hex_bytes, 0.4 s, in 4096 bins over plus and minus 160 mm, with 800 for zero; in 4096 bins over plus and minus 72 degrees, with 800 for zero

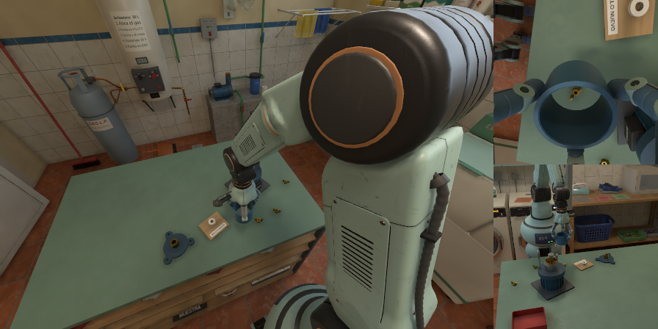R -12 572 344, 1 100 0, -10 0 100, 65, tips 0 -40 146, 35 21 146, -35 20 146. Base. Camera 1573, 0 71 70, 100 0 0

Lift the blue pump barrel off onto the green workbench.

834709CCF807807895A58800800800800800800800800800800800800
